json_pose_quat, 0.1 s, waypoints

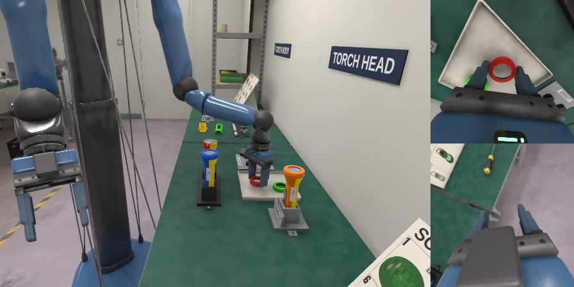R 529 -326 220, 65 -16 -74, -23 -97 0, 66. L 455 338 34, 0 1 -100, -97 24 0, 57. Base. Camera 969 -407 511, -66 66 -36, 70 71 2
{"right": {"position": [0.529, -0.326, 0.220], "rotation": [0.042, 0.927, -0.110, 0.356], "gripper": 0.066}, "left": {"position": [0.455, 0.338, 0.034], "rotation": [0.002, -0.615, 0.789, 0.002], "gripper": 0.057}, "base": [0.000, 0.000, 0.000]}

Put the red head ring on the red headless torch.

{"right": {"position": [0.529, -0.327, 0.219]}, "left": {"position": [0.450, 0.334, 0.067], "rotation": [0.000, -0.614, 0.789, -0.002], "gripper": 0.055}, "base": [0.000, 0.000, -0.001]}
